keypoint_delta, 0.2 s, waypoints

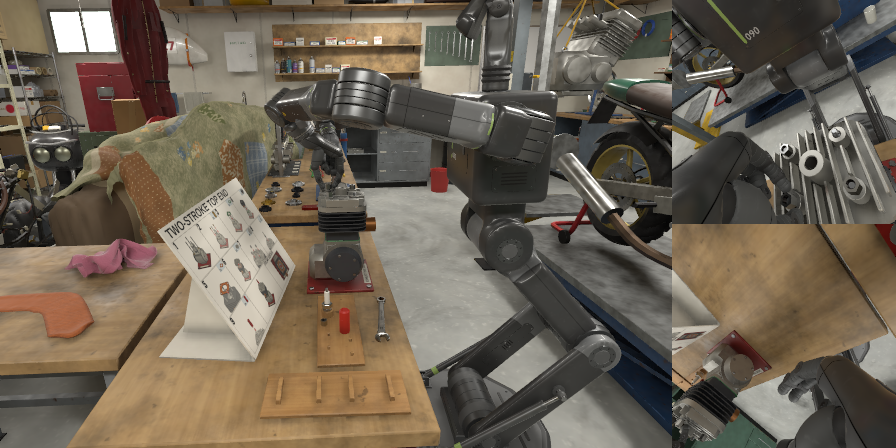R -14 235 1339, 24 0 -97, -2 100 -1, 66, tips 15 6 124, 24 87 125, 6 88 126, -10 40 66, -21 39 59. L -24 246 1030, 0 100 -1, -94 0 -33, 8, tips 16 -30 124, 15 -63 125, 6 -43 73, -10 -40 66, -21 -39 59. Base. Camera 499, -1 33 94, 100 2 0

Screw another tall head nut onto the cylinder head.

R500500500500496501500505501t499499500m500500500r500500499l500500500 L501499500507501485495501517t500501501i500501500m500500501r500500500l500501501 B500500500
